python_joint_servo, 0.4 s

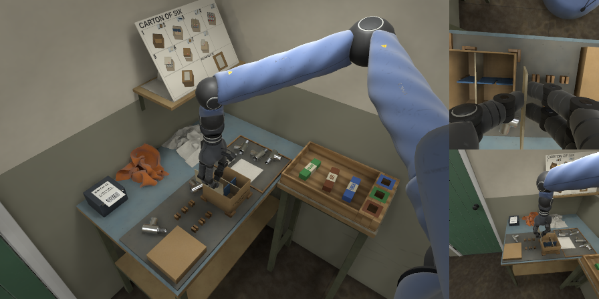R joints 108 37 -118 104 -70 12 50, 754 -217 191, -5 2 -100, -26 97 3, 0, tips 0 -10 176, 15 10 178, -15 10 178. Torso joints 755. Base. Camera 147 194 988, 60 -45 -67, -60 -80 0
arm.servo_j([1.882, 0.648, -2.059, 1.811, -1.230, 0.215, 0.870])
arm.gripper.move(0.000)
arm.move_thumb(0.000, -0.010, 0.176)
arm.move_index(0.015, 0.010, 0.178)
arm.move_middle(-0.015, 0.010, 0.178)
torso.move(0.755)
base.move(0.000, 0.000, 0.000)

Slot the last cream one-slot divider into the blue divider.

arm.servo_j([1.897, 0.717, -2.100, 1.770, -1.244, 0.269, 0.753])
arm.move_thumb(0.000, 0.006, 0.168)
arm.move_index(0.015, -0.002, 0.172)
arm.move_middle(-0.015, -0.001, 0.172)
